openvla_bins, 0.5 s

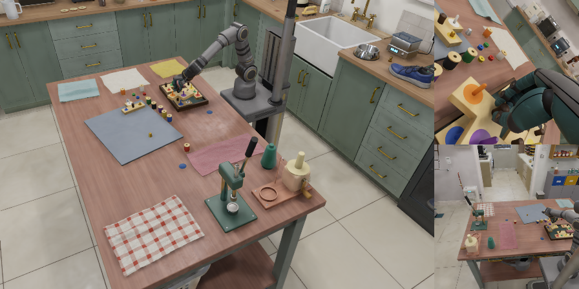R -215 -302 1845, -12 71 69, -73 -53 43, 7, tips 13 29 104, 20 47 105, 5 49 105. Base. Camera 1084, 4 -76 -65

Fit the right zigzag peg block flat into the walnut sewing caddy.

171 120 161 126 173 165 0 128 128 128 128 128 128 128 128 128 128 128 128
